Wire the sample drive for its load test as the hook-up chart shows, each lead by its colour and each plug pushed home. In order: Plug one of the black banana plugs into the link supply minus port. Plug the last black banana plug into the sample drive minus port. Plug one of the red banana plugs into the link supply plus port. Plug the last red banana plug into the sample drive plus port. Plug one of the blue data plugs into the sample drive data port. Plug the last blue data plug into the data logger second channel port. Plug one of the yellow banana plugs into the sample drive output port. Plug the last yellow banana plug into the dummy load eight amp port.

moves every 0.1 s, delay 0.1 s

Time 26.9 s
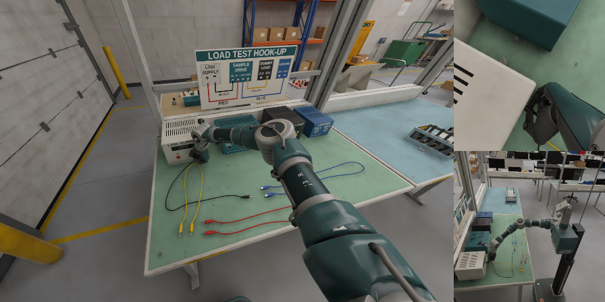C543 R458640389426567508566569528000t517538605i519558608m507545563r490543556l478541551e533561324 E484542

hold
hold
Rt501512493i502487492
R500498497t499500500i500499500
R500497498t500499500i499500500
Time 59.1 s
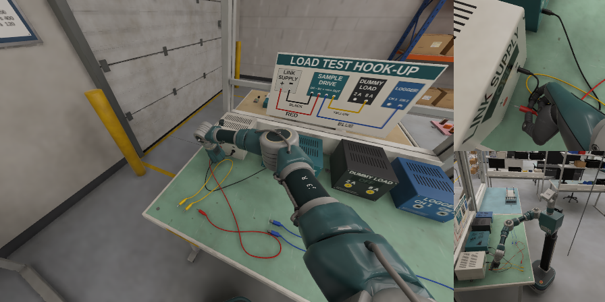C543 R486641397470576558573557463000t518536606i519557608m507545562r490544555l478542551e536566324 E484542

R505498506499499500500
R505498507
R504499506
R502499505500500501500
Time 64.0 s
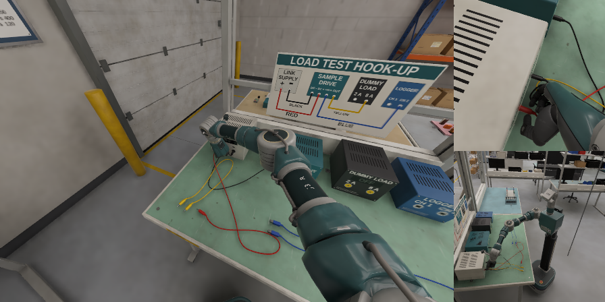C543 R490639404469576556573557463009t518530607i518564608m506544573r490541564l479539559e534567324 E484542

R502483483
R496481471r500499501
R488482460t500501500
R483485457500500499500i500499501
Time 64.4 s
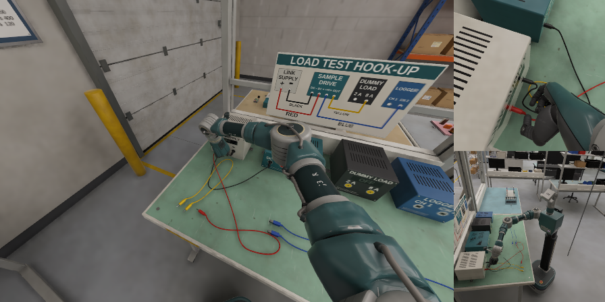C543 R490631394468576557573558463009t518530607i517565608m506544574r490540566l478539559e544561324 E484542

R482490461i500498500
R486493469
R492497482
Ri500499500
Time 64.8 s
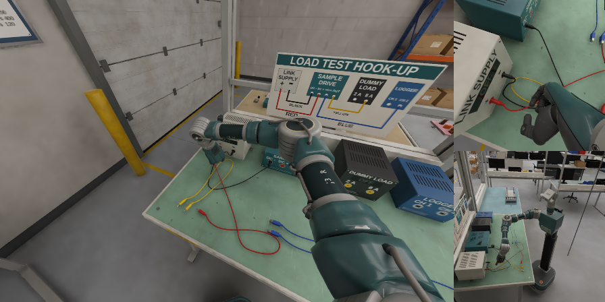C543 R484628382469576557573557463008t518531607i518564608m506544574r490540566l478539559e546558324 E484542

hold
hold
R498500493500493500500
R497500486500485499500
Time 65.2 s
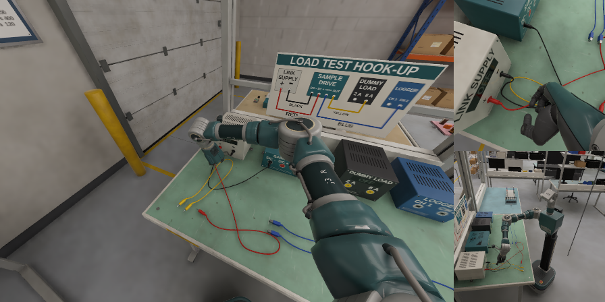C543 R484628381467577555574557465007t518531607i518563608m506544574r490540566l478539559e547558324 E484542

R496501472500477498500e518494498
R494502459500472496500e518491498
R492503447501470493500e516493498
R491505441502469491500e509494498
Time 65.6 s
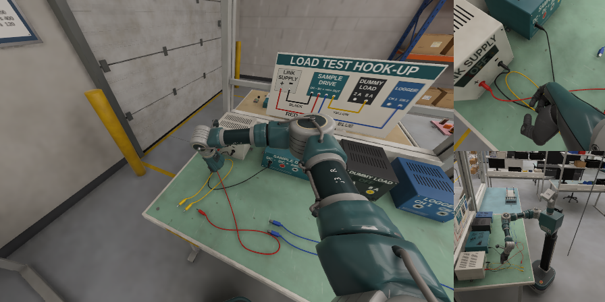C543 R481629366454579541585553495007t518531607i518563608m506544574r490540566l478539559e554555323 E484542

R490505439503470490500
R490505440504471489500
R490505442506471488500
R490505443508472487500
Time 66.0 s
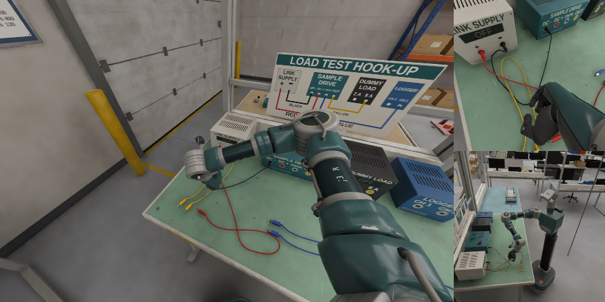C543 R478631344452583527587541529007t518531607i518563608m506544574r490540566l478539559e554553324 E484542

R491505445510473487500
R491508449512474487500
R494514458514474488500
R497520468514475489500
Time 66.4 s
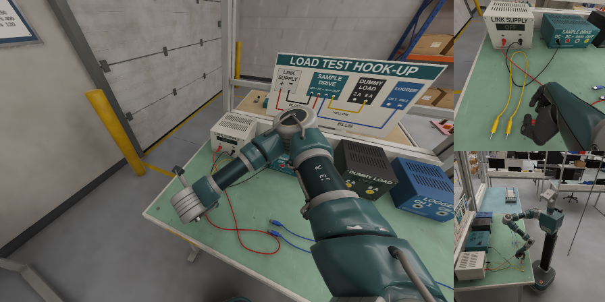C543 R474634323458588522574519565007t518531607i518563608m506544574r490540566l478539559e543552325 E484542

R500522482512481492500
R501522492509487495500
R502518498505494497500
R501512500502498499500
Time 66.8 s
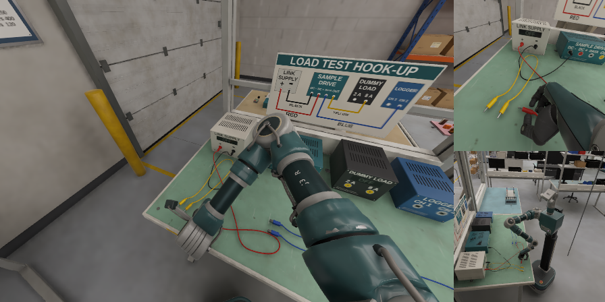C543 R475643317461588525556501583007t518531607i518563608m506544574r490540566l478539559e532557325 E484542

R500505501
R500502500
R500500499
hold
hold
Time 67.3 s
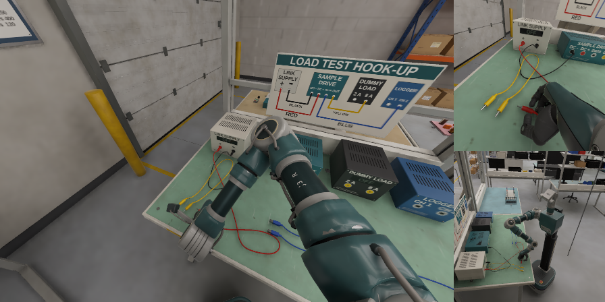C543 R475645317461588526556500583007t518531607i518563608m506544574r490540566l478539559e531559325 E484542

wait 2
R502503502
R505507505
R505510505
R503510503
R500510501
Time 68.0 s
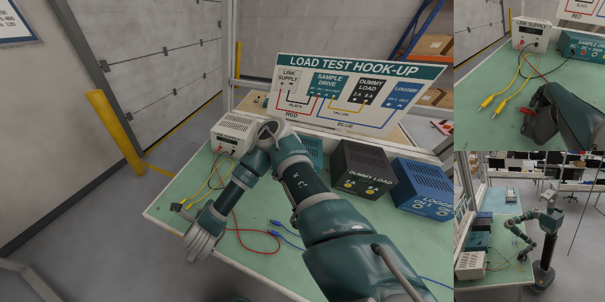C543 R477648319461588526556500583007t518531607i518563608m506544574r490540566l478539559e533560325 E484542

R499509500e496504499
R499507499
R500504499
R500503499
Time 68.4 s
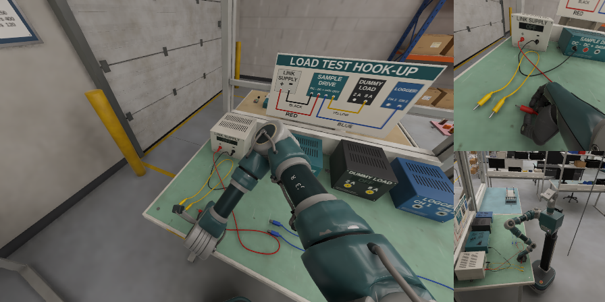C543 R477652320461588526556500583007t518531606i518563608m506544574r490540566l478539559e532562325 E484542

hold
Rt499499500
hold
Rt499502500i500498500
R500503498t499504501i500496501
hold
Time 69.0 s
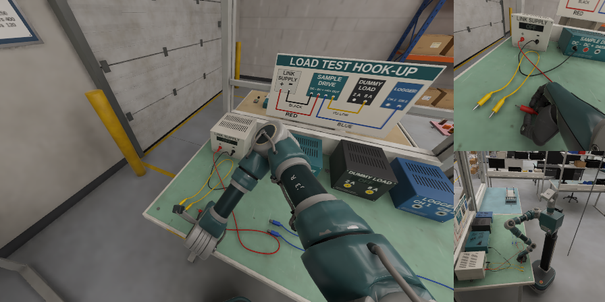C543 R477652320461588526556500583007t518531606i518563607m506544574r490540566l478539559e532562325 E484542

Rt499504500i500496500
R500504499i500495500
hold
Rt499500499i500498499
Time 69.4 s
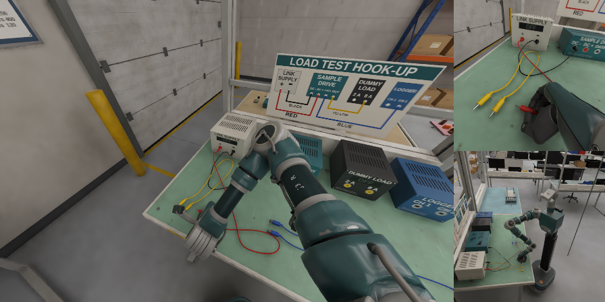C543 R477652320461588526556500583001t518534606i518558607m506544574r490540566l478539559e532562325 E484542

Rt500506496i501494496m500500498r500500498l501500498
Rt501513493i503489493m500500497r500500497
R500500498t501514493i503488494m500500497l501500497
R500496499t501514494i502487494m500500497r500500497
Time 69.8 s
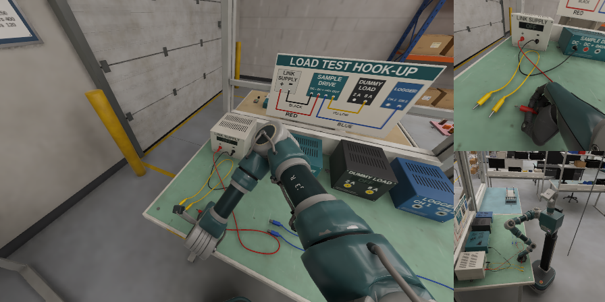C543 R477652320461588526556500583000t519535605i522558607m506544572r490540564l479539558e532562325 E484542

R499491499t501515493i497486492m500500497r500500497l501500498
R500485499t504513493i496489494m500500497l500500498
R500480498t503508496i501492496m500500497r500500497l500500498
R500478498t502506497i501494497m500500497l500500498
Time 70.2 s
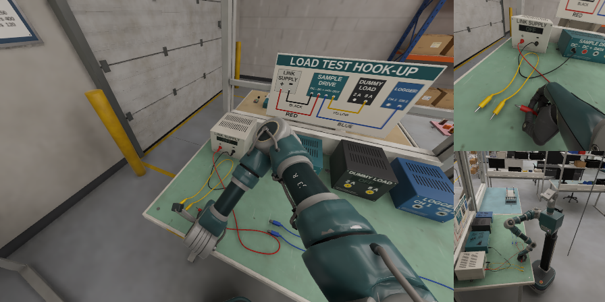C543 R477647320461588526556500583000t518536606i519557607m507544568r490540560l479539555e533559325 E484542

R499480499m500500497r500501497l500501498
R499485499m500500497l500501498
R499492499m500500497r500501498l500501498
hold
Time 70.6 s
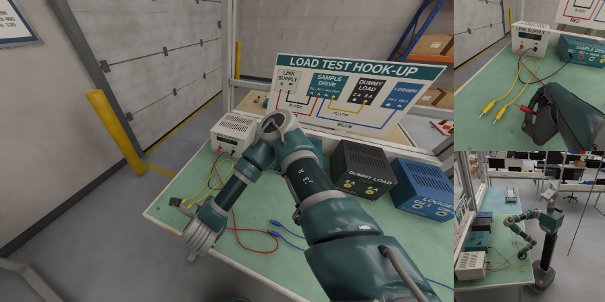C543 R477641319461588526556500583000t518536606i519557607m507544565r490541558l479540553e535555325 E484542

hold
Rm500501499r499501499l500501499
R500499499500501500500
R503496502498505501500
R509492508496510503500r500502499
R520490519493515505500
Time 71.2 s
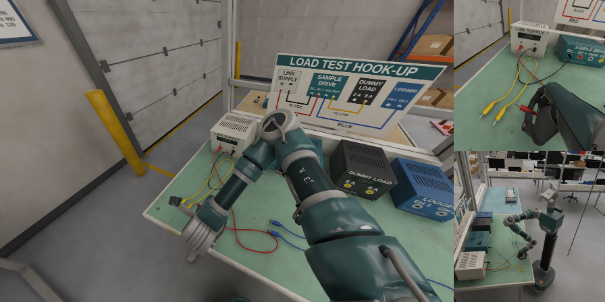C543 R477640320461588526558501582000t518536606i519557607m507545563r490542556l478542551e536554325 E484542

R530491528491518507500
R536492535491518507500
R537493536493516506500
R538494536494515506500e551491486
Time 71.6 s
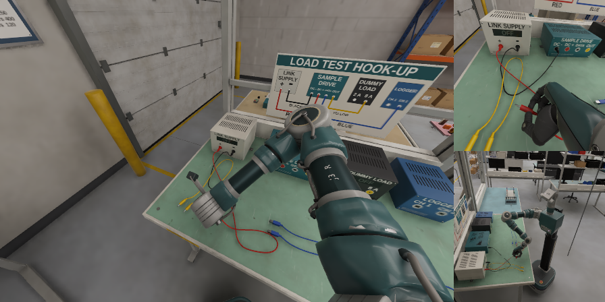C543 R490637332459588525576517563000t518536606i519557607m507545563r490543556l478542551e559550322 E484542

R538495535494514506500e548492484
R540495534495514507500e545493482
R542496532495515508500
R545498527495517508500e545507477
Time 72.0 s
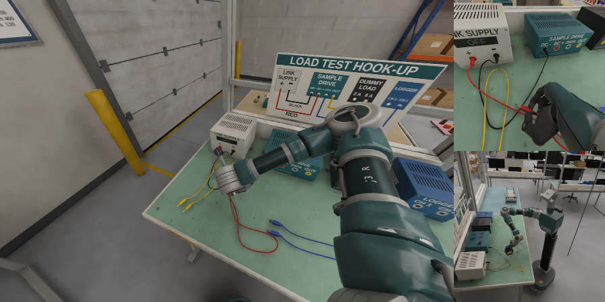C543 R504635345457586527584527547000t518536606i519557607m507545563r490543556l478542551e573547317 E484542

R547498522495519509500e547513473
R550499515495520511500t501507497
R552501507496522512500
R552503496497522513500
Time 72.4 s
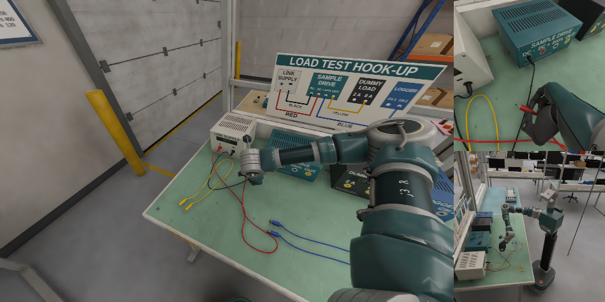C543 R526634355453582533588544518000t518536606i519557607m507545563r490543556l478542551e595551303 E484542

R550505487497522513500t501506497
R547507483498522513500
R544509485499523513500
R540510497500523514500
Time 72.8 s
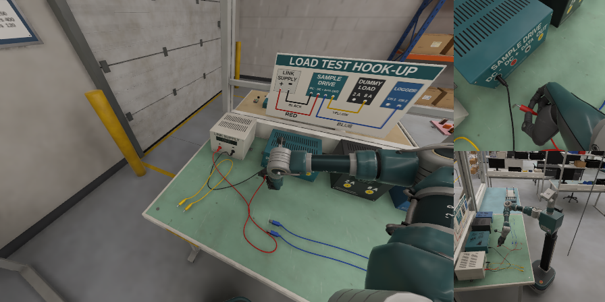C543 R543636352451575544581558493000t518535606i519557607m507545563r490543556l478542551e607554290 E484542

R536510510501521513500
R527508520501514508500
R518505523
R510502520
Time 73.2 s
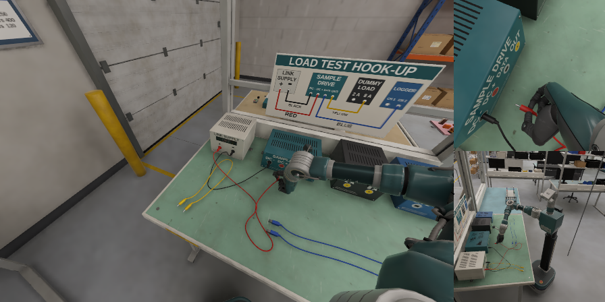C543 R558640355453566558565570472000t518535606i519557607m507545563r490543556l478542551e613557280 E484542

R506500513
R502499505
hold
hold
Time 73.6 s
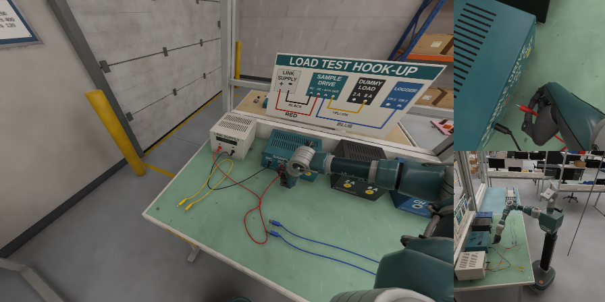C543 R562641361453566559565571472000t518535606i519557607m507545563r490543556l478542551e612557282 E484542

hold
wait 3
R501499502501500500500
R503499506502500499500
R503499507502501499500
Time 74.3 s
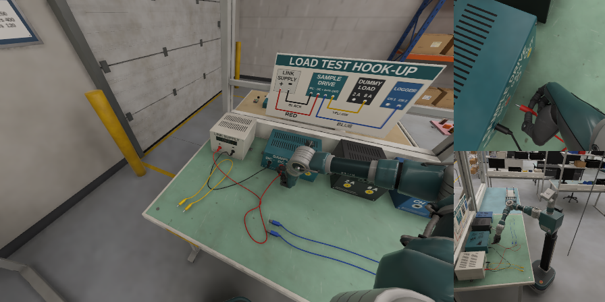C543 R562641362454566559565571473000t518535606i519557607m507545563r490543556l478542551e612557282 E484542

R502499506
R502499505501500500500
R502499504
R501499502
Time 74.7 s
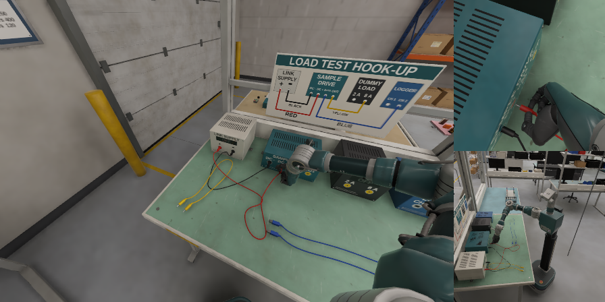C543 R563641365454565560566571474000t518535606i519557607m507545563r490543556l478542551e611557283 E484542

R501499502
R501499503
R501500503
hold
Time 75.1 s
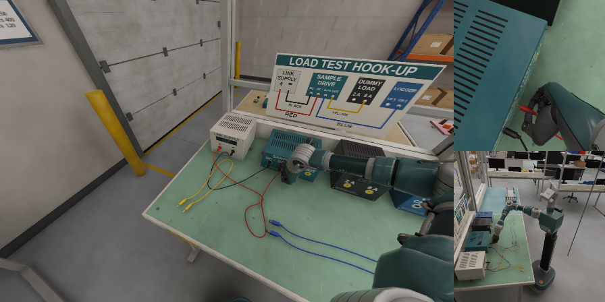C543 R564641367454565560566571473000t518535606i519557607m507545563r490543556l478542551e611557284 E484542

R500499501t502508497i502492496
Rt502509496i502491495
Rt502511495i502490494
Rt503512494i502488492
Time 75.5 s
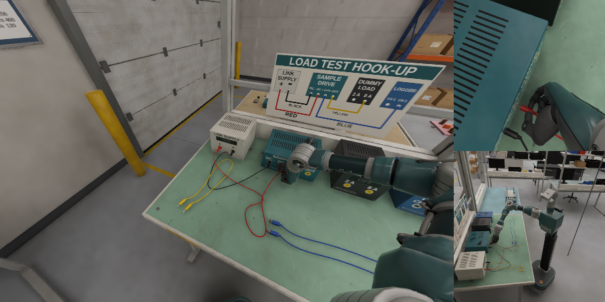C543 R564641367454565560566571473000t518536606i519557607m507545563r490543556l478542551e611557284 E484542

Rt503514493i503486491
R500499500i503486491
Rt503515493i503485491
hold
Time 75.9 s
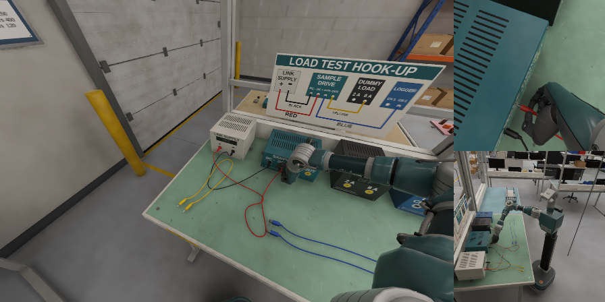C543 R564641367454565560566571473000t518536606i519557607m507545563r490543556l478542551e611557284 E484542

hold
R501499502t503518489i504482487
R502499504t503519489
R502498507t504520488i504481486e498497505
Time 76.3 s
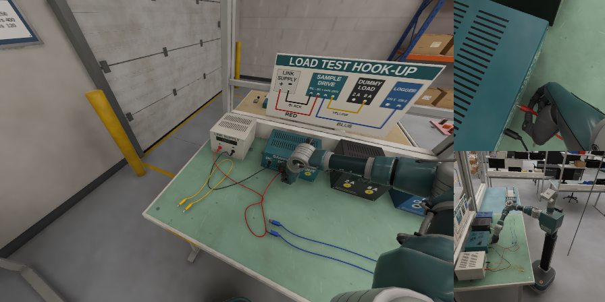C543 R565641367454565560566571473000t518536606i519557608m507545563r490543556l478542551e611557285 E484542

R502498507e498497505
R503497508e498498504
R504497509e498500503
R505497511e498499504
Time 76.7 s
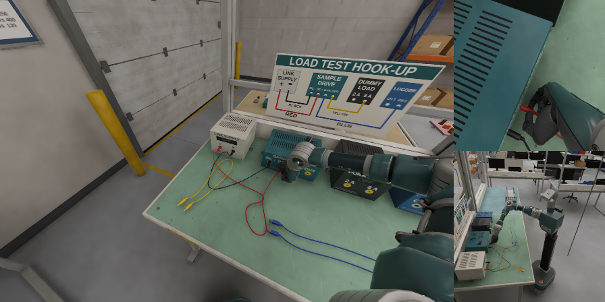C542 R565641369454566560566570473000t517537606i518557608m507545563r490543556l478542551e610556286 E484542

R505497512
R503498509t503519488i504481487
R503498509
hold
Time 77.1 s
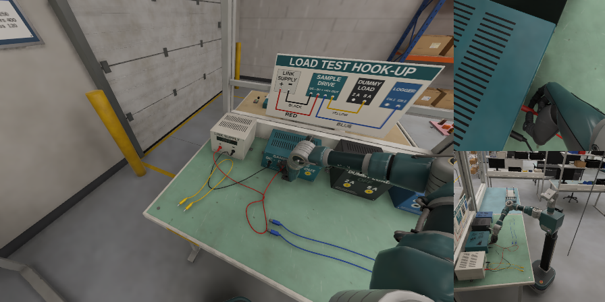C542 R566641371454566560566570473000t516537605i518557608m507545563r490543556l478542551e610556288 E484542

hold
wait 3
R502499505
R501499503
R500500500
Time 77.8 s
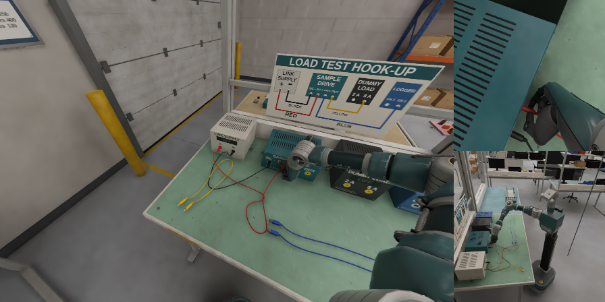C542 R566640371454566560565571473000t515537605i518557608m507545563r490543556l478542551e610556287 E484542

R499500498
R498500497
R498500497
hold
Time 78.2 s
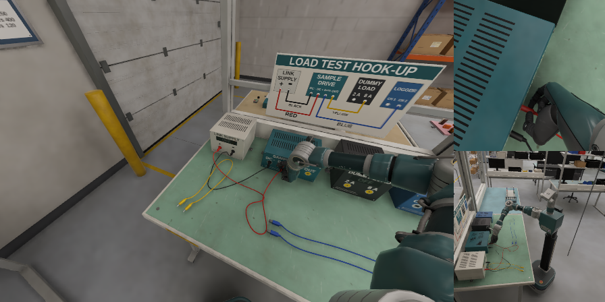C543 R565641369454565560565571473000t517537606i519557608m507545563r490543556l478542551e610556286 E484542

hold
R500499497t502515491i503485490
Rt501505497i501494497
R500498497t500499500i500501500
R500498498t500499500
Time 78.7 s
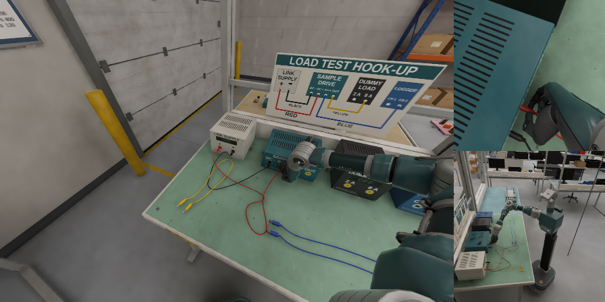C543 R565640369454565560566571473000t517536606i519557608m507545563r490543556l478542551e610556285 E484542

R501497498t500499500i500502500
R502496498t500498500i500502500
R506492496t500496499i500504499
R507488493t500497500i499505500m500499502r500499502l500499501
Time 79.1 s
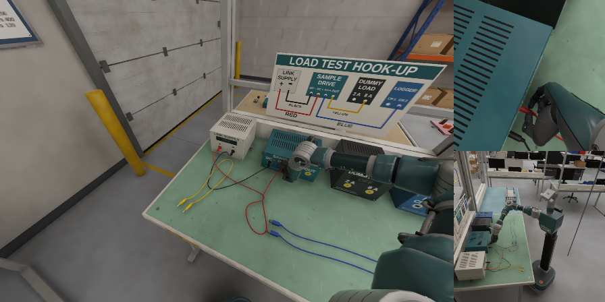C543 R567639368454565560566571473004t517533606i519560608m507545563r490543556l478542551e611556283 E484542

R503483482i499503500m500499506r500498504l500499504
R496481470r500497505l500499503
R489482460m500500506r500499506l501499505
R484484457m500500506
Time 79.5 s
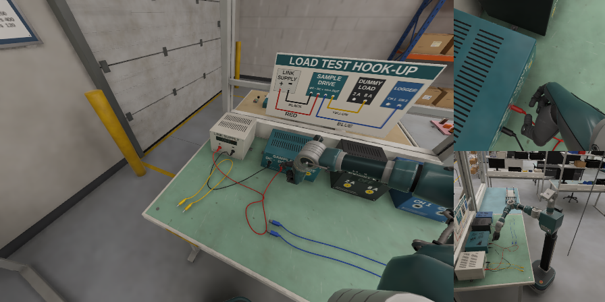C543 R566632358454565560566571474007t517531606i518563608m507544569r490540561l478540555e616556274 E484542

R483488462m500500505r500500502l500500503
R485491470r500500502l500500502
R491495483m500500502r500500502
Rr500500502
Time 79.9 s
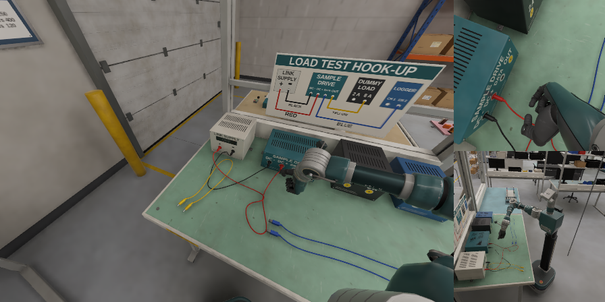C543 R561628346454565561566571474007t517531606i518563608m507544573r490541564l478540558e618557268 E484542

Rr500500502l501500501
R499500499
hold
Rl500499501 B498497499
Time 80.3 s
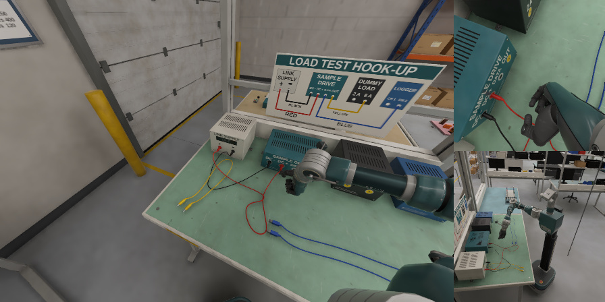C543 R560628346454565560566571473007t517531606i518563608m507543574r490541566l479540559e618557268 E484542

B494491497
B488484494
B483477492
B478470490
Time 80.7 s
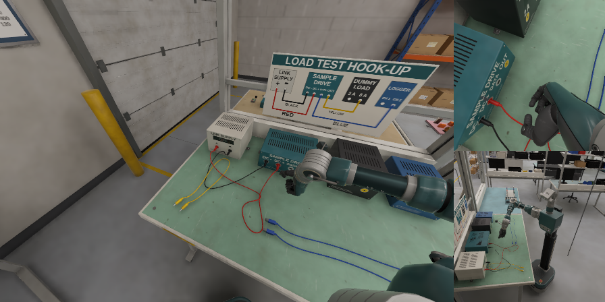C543 R561628346454565560566571473007t517531606i518563608m507543574r490541566l479539560e620557267 E484542

B475465488
B472460487
B469457485
B466453485
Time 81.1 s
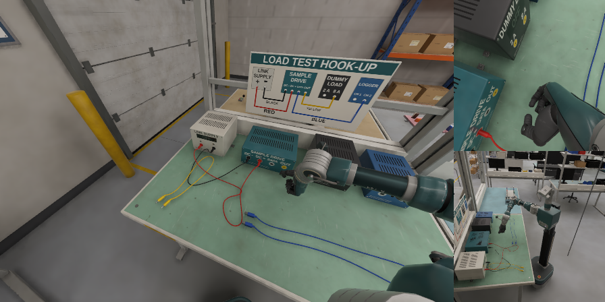C543 R561628346454565560566571473007t517531606i518563608m507543574r490541566l479539560e619557267 E484542

B465451483
B464450483
B464450483
B464451484
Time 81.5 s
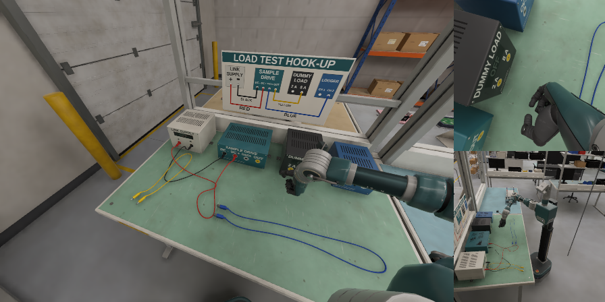C543 R560628346454565560565571473007t517531606i518563608m507543574r490541566l479539560e618557267 E484542

B466452484
B468455484
B470459486
B473463488
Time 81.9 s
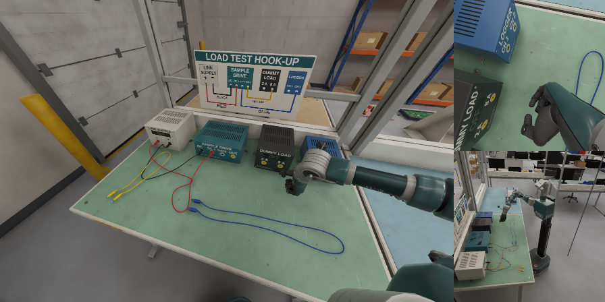C543 R560628346454565560565571474007t517531606i518563608m507543574r490541566l479539560e618557268 E484542

B477468489
B482474491
B486481493
B491487496
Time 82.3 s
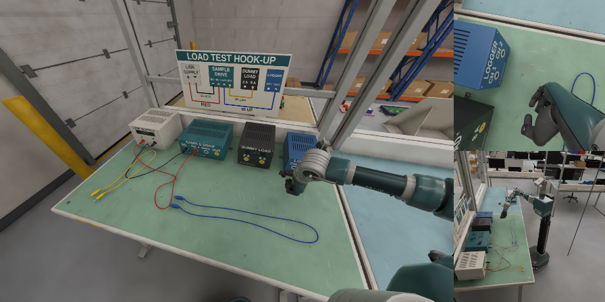C543 R560628346454565560565571474007t517531606i518563608m507543574r490541566l479539560e618557268 E484542

B496494498
hold
hold
hold
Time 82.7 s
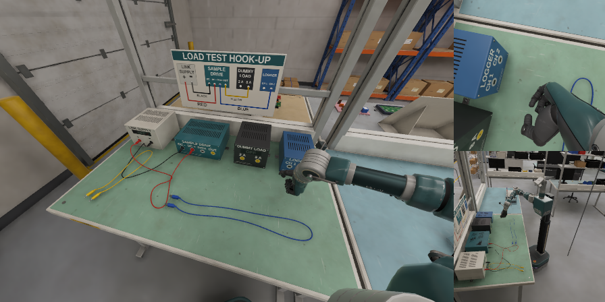C543 R560628346454565560566571474007t517531606i518563608m507543574r490541566l479539560e618557268 E484542

hold
hold
hold
hold
